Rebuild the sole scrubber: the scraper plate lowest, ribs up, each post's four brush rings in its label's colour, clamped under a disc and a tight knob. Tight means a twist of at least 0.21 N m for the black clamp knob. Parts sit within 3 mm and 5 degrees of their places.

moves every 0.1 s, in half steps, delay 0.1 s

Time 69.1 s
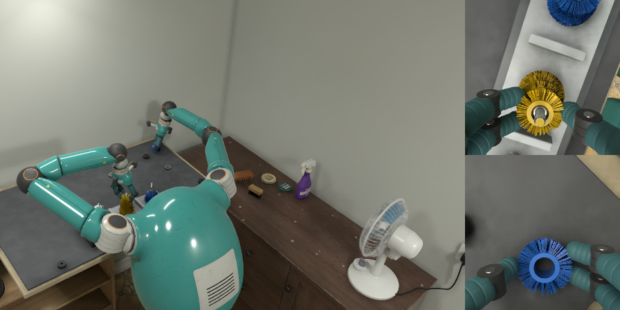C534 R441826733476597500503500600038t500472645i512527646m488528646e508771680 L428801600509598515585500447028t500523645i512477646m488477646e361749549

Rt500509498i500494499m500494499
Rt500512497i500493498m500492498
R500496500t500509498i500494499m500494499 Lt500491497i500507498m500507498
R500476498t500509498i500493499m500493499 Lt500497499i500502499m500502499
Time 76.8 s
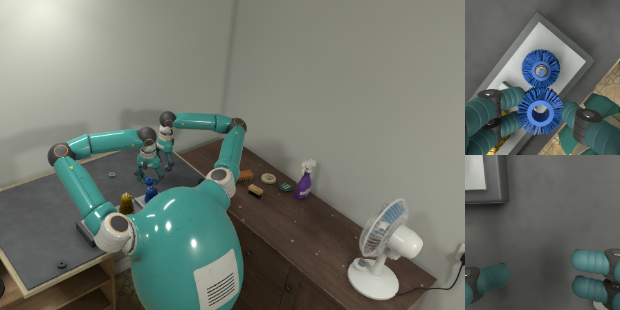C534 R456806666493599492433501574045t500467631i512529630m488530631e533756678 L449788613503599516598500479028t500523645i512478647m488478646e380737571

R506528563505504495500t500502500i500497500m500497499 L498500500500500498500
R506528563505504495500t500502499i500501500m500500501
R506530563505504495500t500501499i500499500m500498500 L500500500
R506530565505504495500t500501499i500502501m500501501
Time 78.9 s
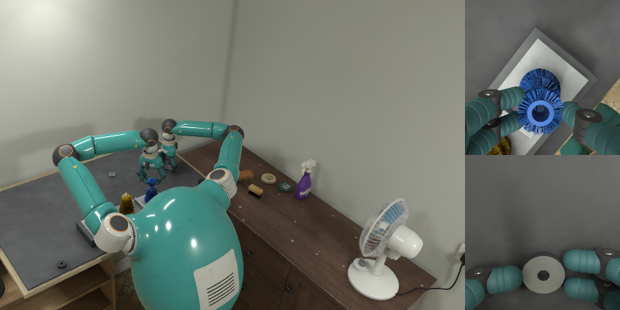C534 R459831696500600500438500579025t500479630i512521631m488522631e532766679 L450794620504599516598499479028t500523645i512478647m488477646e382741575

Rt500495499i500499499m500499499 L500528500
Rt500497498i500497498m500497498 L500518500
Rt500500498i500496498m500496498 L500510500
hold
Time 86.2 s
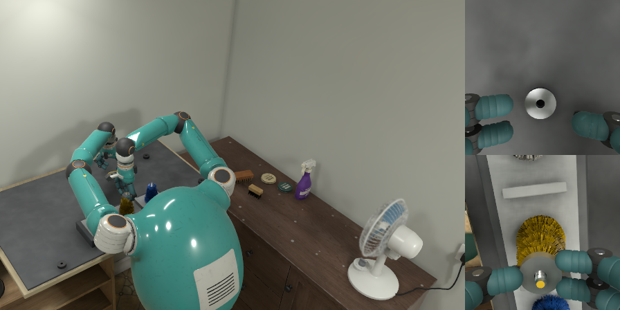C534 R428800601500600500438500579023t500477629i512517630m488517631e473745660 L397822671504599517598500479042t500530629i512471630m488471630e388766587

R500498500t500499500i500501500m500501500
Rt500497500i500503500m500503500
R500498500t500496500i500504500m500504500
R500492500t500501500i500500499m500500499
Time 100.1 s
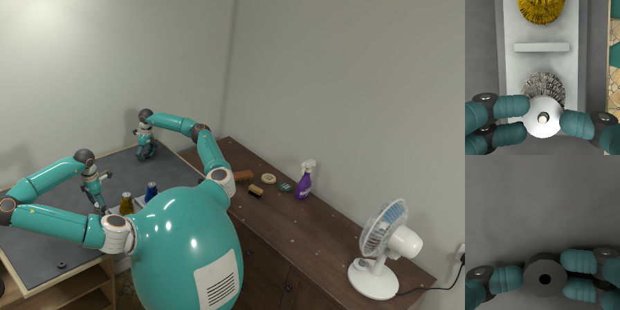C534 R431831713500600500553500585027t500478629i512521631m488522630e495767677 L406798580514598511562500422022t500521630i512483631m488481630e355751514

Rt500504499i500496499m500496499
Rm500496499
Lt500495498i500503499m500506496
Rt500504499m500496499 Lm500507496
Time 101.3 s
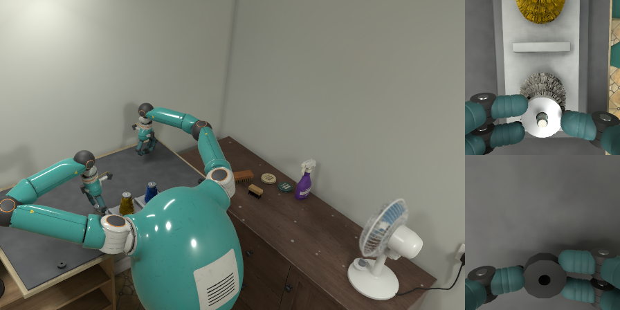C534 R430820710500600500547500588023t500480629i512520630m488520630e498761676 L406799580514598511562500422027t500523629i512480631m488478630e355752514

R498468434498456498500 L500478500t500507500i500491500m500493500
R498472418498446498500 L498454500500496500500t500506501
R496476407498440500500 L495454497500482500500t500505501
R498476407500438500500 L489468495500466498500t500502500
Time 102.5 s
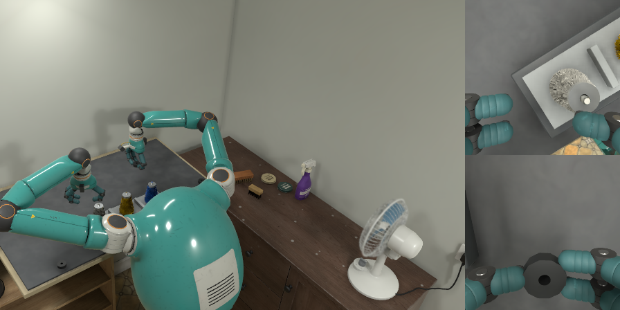C534 R429802652500600500426500567023t500480629i512520630m488520630e498750674 L393791576494598520595500530043t500531629i512470631m488470631e359745501

R496476407500440500500 L473506492502408500500
R496476407500438500500 L477506491502410502500
R496476407498438500500 L480510489500410502500e499488522
R496478407498438498500 L480512487500408502500
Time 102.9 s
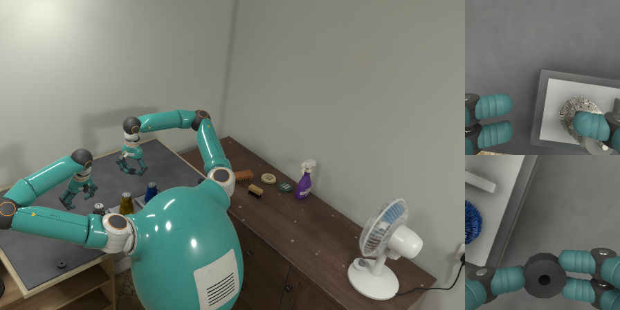C534 R428797634500600500405500531023t500480629i512520630m488520630e492747671 L388792574482598514561500579043t500531629i512470631m488470631e359744504

R498478409500442498500 L482518480502408502500
R496480415500446500500 L483526474502408502500
R498486428498454500500e461490473 L487530468500408502500
R498494444498462500500e470490477 L487532464498410502500
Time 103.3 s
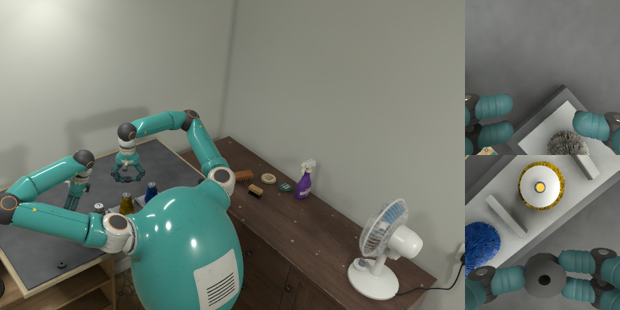C534 R427792614500600501401500487023t500480629i512520630m488520630e480744665 L384796569476597499496500600043t500531629i512470631m488470631e359743507

R499498467498478500500 L489532459498410502500
R499500487 L488532452498408502500
L491530449500408502500e506508462
R500500500500500500500 L494532445498410502500e510504455
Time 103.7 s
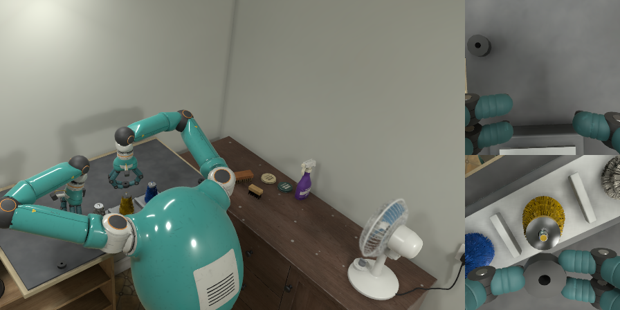C534 R427791606501600500405501469023t500480629i512520630m488520630e476743661 L381804558483596480426501568043t500531629i512470631m488470631e359746502

L494530443498410502500
L494530443498408502500
L498532446496408499500
L500532447496410499500
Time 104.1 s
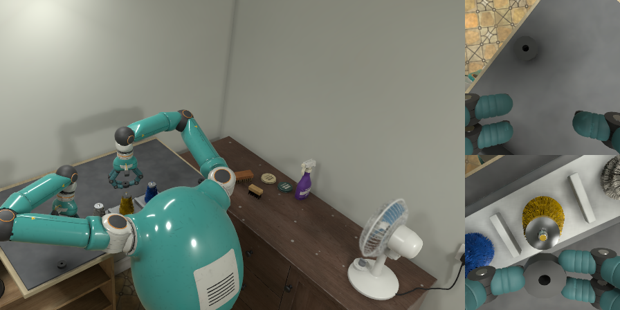C534 R427791606501600500405500469023t500480629i512520630m488520630e476743661 L381811546499596472400500504043t500531629i512470631m488470631e362749489

L502532447498410500500
L505530450498412500500
L505530458498424498500
L507530469498442498500
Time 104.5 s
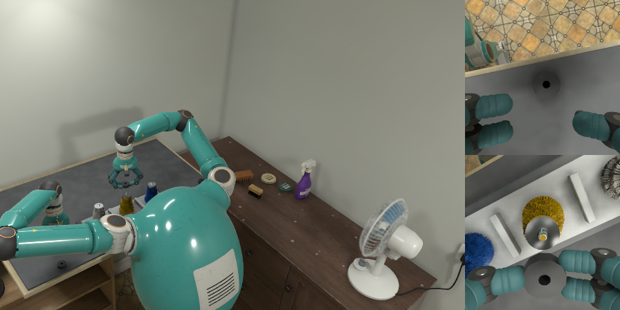C534 R427791606501600500405500469023t500480629i512520630m488520630e476743661 L382817534518595475419500441043t500531629i512470631m488470631e371750474

L504520482498468500500
L501506494500490500500
hold
L500500502500500500500
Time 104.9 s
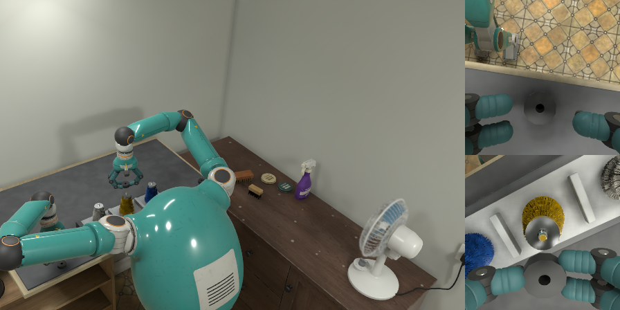C534 R427791606501600500405501469023t500480629i512520630m488520630e476743661 L383821531523595479433500425043t500531629i512470631m488470631e373750471

hold
hold
R505502489500500502500 L500514500
R509506477 L500534500
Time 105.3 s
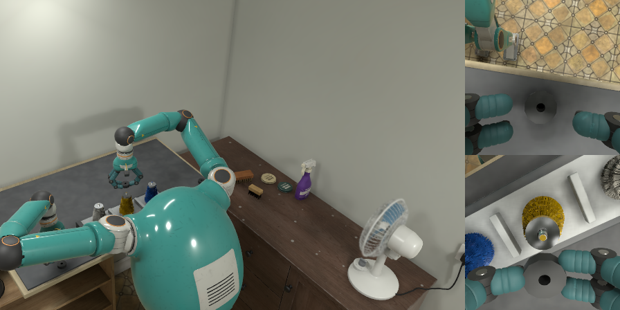C534 R427791606501600500405501469023t500480629i512520630m488520630e476743661 L383821531524595479434500425043t500531629i512470631m488470631e373750471

R508508475500500502500 L500540500
R506512481500500502500 L500536502t500495500i500503499m500503500
R504512491 L500526502t500487500i500511499m500511500
R500508498 L500516500t500487500i500512500m500512500
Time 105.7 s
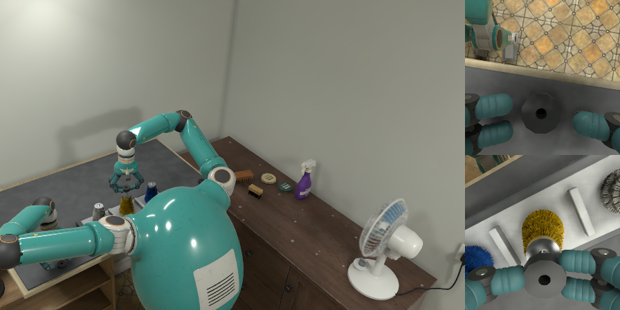C534 R429794601499600500405499469023t500480629i512520630m488520630e474743660 L383829532524595479433500425040t500529629i512471631m488472631e371751473

R500510500 Lt500490500i500511500m500511500
R500514500 Lt500503499i500499499m500500499
R500510500t500504499m500495498 Lt500502498i500501497
R500504500 Lt500500497i500503497m500497499
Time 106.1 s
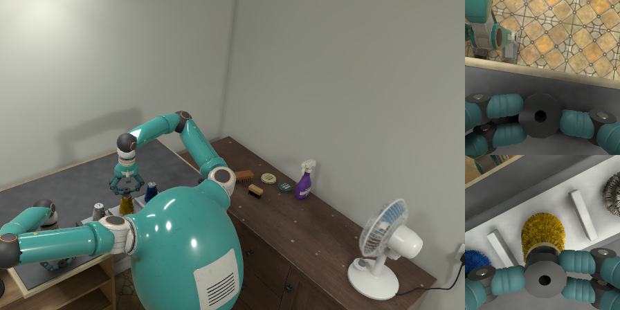C534 R429796601499600499405499469023t500480629i512519630m488521630e474745660 L383830532524595479433500425026t500522629i512477631m488481630e371751473

L500502500t500499499i500502499m500500499
Lt500496499i500504500m500504500
hold
hold
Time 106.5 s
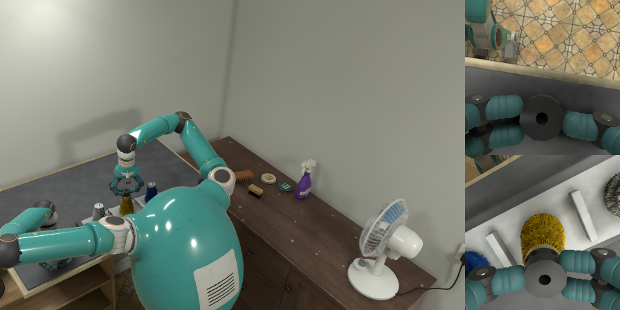C534 R428796601499600500405499469023t500480629i512519630m488520630e474745660 L383831532524595479433500425026t500522628i512478630m488480629e371751473

Lt500496500i500505499
hold
R500502500500502500500i500496498m500494498 Lt500496499
R500502500500538500500t500506498i500494498m500493497 Li500506498m500502500
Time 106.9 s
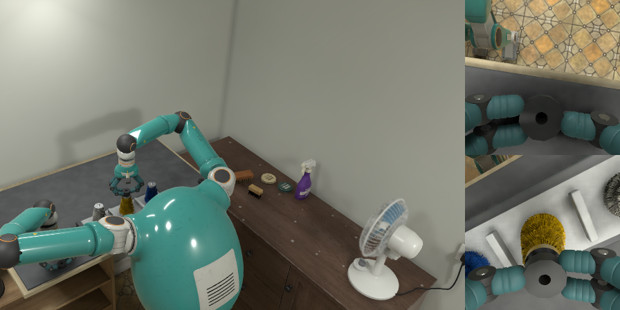C534 R428796601499600500405499469023t500480629i512519630m488520630e474745660 L383831532523595479433500425023t500521629i512479630m488482629e371751473

R500500500500584500500
R500500500500608500500i500494498e508466490
R500502500502614502500
R500502500502614502500
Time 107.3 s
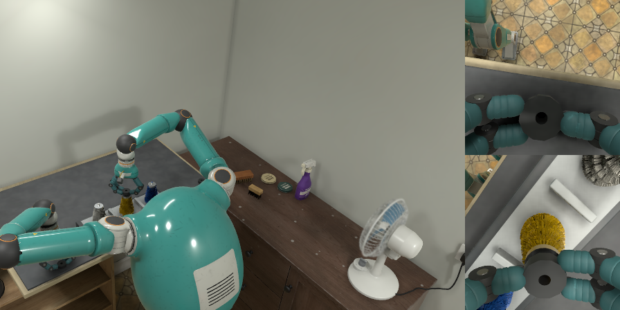C534 R428796601499600501405499531022t500480629i512519630m488520630e475738658 L383831532523595479433500425023t500521629i512479630m488483629e371752473

R500500500500614500500e509468488
R500500500500614500500 Lt500498500i500505499m500500501
R500502500500614500500e511466486 Lt500497499
R500502502500614502500 Lt500496499i500506498m500501500
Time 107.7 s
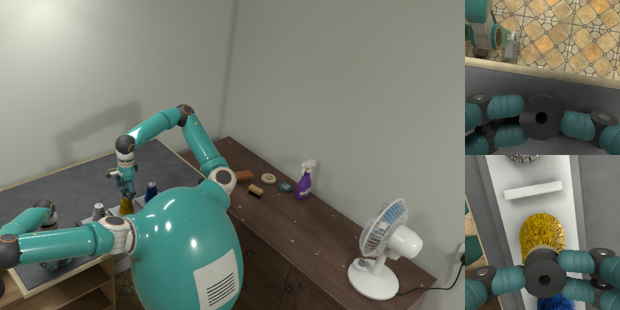C534 R428796601500600502462498592022t500480629i512519630m488520630e477731655 L383831532523595479433500425023t500521629i512479631m488483629e371752473

R500502502500614502500e510466482
R500502502500614500500
R502502502500614500500
R502500502500614500500e513466478 Lt500497499i500505498m500500501
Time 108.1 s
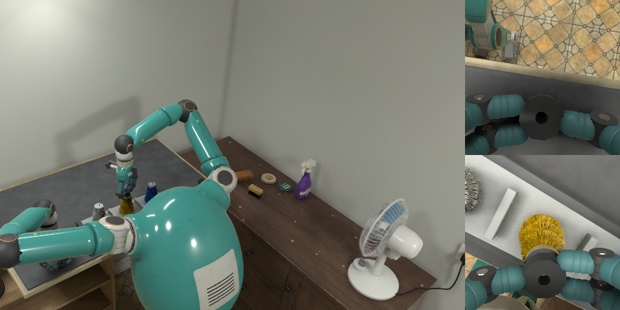C534 R428796601502600501546498589022t500480629i512519630m488520630e479724652 L383831532523595479433500425023t500521629i512479631m488483629e371751473

R500500502500614500500 Lm500501500
R500502502502614500500 Lt500496499i500506498
R502502502502612500500e514464472
R502500502500612500500
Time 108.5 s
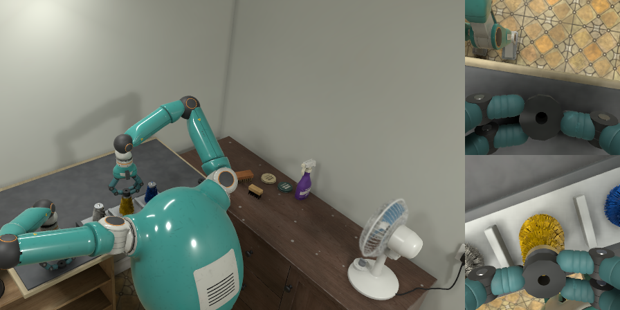C534 R428796601502600500597498523022t500480629i512518630m488520630e482717646 L383831532523595479433500425023t500521629i512479631m488483629e371752473

R502502502500614500500
R502502502502614500500e514462464
R502502502502614500500
R501502504500612500500
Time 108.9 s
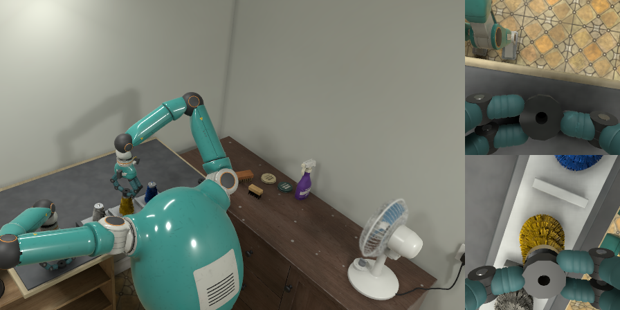C534 R428796601502600498586498450022t500480629i512518630m488520630e485711641 L383830532523595479433500425023t500521629i512479631m488483629e371751473

R501502504500610500500e511480478
R502502502502608500500e506492491
R502502502502608500500e505494495
R502502502500610500500t500503499i500498499m500497499e507488487
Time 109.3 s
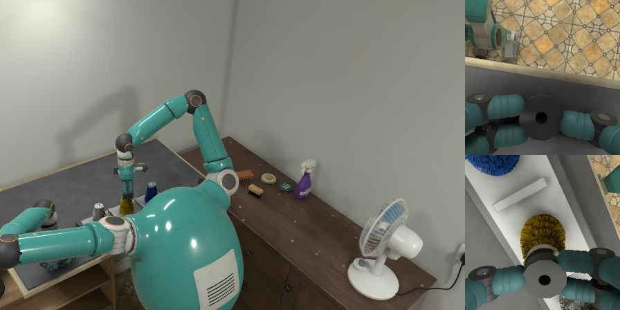C534 R428796601500600498520498402022t500480629i512519630m488520630e487706636 L383831532523595479433500425023t500521629i512479631m488483629e371752473

R502502502500610500500t500499500i500499500m500499500
R502502502500582500500t500498500i500501500m500501500
R502502502500538500500t500497500i500502500m500503500
Rt500496501i500504500m500504500
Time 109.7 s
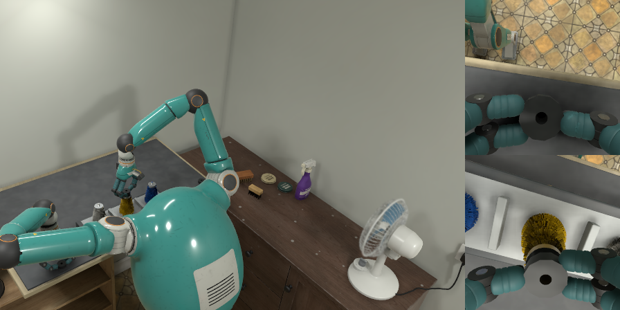C534 R429796601499600498445498417025t500479629i512520631m488522630e489702630 L383831532523595479433500425023t500521629i512479631m488483629e371751473

Rt500496500m500504500
R498500502i500503500m500503500
R498500500500484500500i500502500m500501500e494512519
R498502498500440500500m500499500e485544566
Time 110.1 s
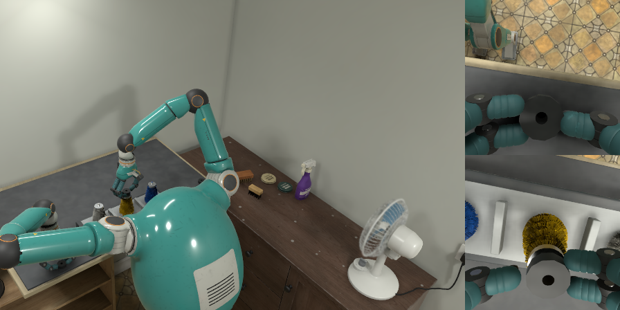C534 R429796601499600499445498416033t500475629i512524631m488526630e488703631 L383830532523595479433500425023t500521629i512479631m488483629e371751473

R498502500502400500500i500501500m500499500e476572591
R497500503502386500500t500499500
R498498500502384500500 Li500506497
R499498496502384500500
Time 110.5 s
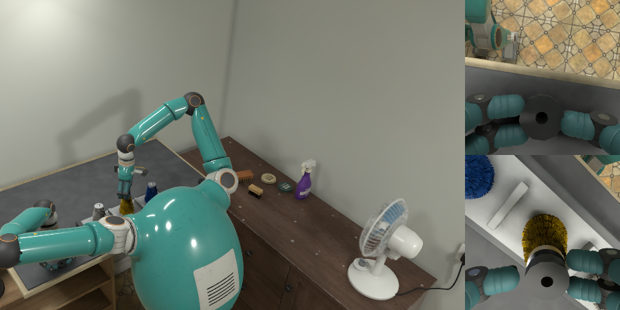C534 R428797602499600499504499400034t500474629i512525631m488525630e485714645 L383831532524595479433500425023t500521629i512479631m488483629e371751473

R498502498500384500500
R498502500500384500500
R500500500502384500500
R500500498502384500500e486530515
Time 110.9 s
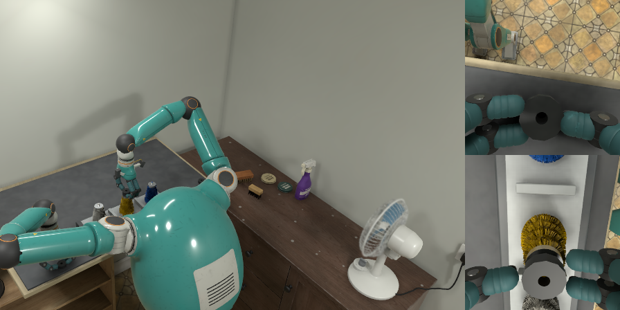C534 R428796601499600499580500440034t500474629i512525631m488525630e482723652 L383831532523595479433500425023t500521629i512479630m488483629e371751473

R500502498500382500500
R500500498500382500500
R500500500502384500500 Lm500500501
R500500498502384500500e488528510
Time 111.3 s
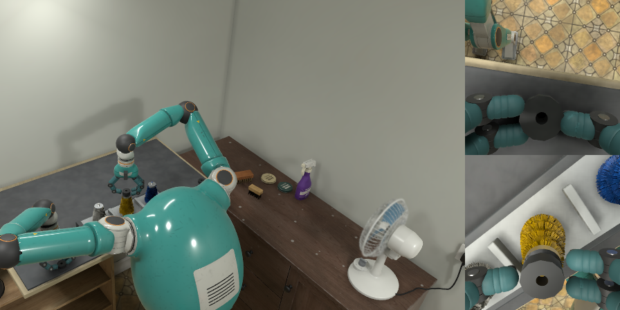C534 R428796601499600499597501525034t500474629i512525631m488525630e479730656 L383831532523595479433500425023t500521629i512479630m488483629e371751473

R500502498500384500500m500501500 Lt500496498
R500500500500384500500
R500500500502384500500 Lm500501500
R500500500502386500500e491516502
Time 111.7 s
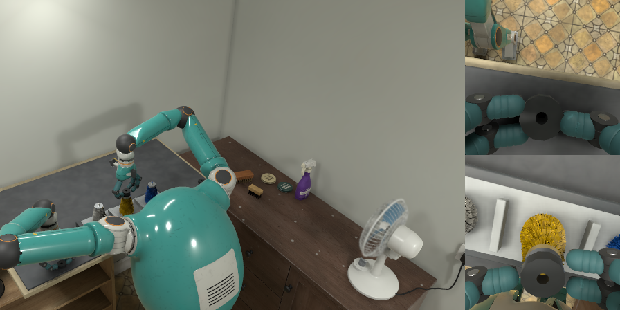C534 R428796601499600499542501591035t500474629i512525631m488525630e476738659 L383830532523595479433500425023t500521629i512479630m488483629e371751473

R500500500500388500500
R500500500500386498500e491522504
R500502500500384498500
R500500500500384500500
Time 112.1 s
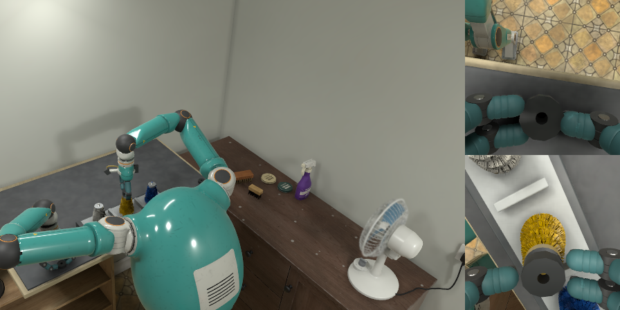C534 R428796601500600500448500586035t500474629i512525631m488526630e473744660 L383830532523595479433500425023t500521629i512479630m488483629e371751473

R500502500500384500500e490530506 Lt500497500i500505499m500499501
R500500500500384500500 Lt500497499i500505498
R500500500500382500500t500505500i500495500m500495500 Lt500496499i500506498m500500501
R500500500500382500500m500490500
